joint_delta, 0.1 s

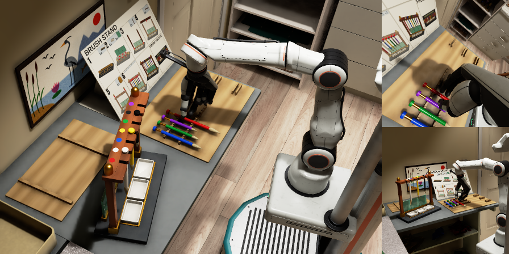R joints -2 3 96 -42 101 74, 550 7 963, 9 43 -90, -18 -88 -44, 16, tips 22 48 176, 33 85 178, 9 86 178, -14 57 94, -30 56 84. Torso joints 341. Base. Camera 295 1187 2159, 13 -67 -73, -96 -26 7

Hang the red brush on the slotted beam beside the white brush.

R501499525513469519493t500507498i500497499m500497499r499500498l501500498
